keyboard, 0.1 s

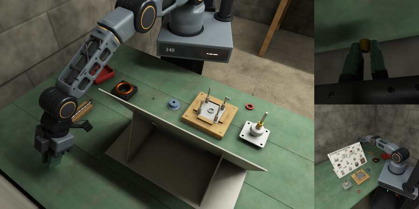R -299 599 319, -28 89 -37, 80 0 -60, 14. Base. Camera 1465, 1 74 67, 100 -1 0

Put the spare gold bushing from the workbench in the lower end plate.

> r24 x14
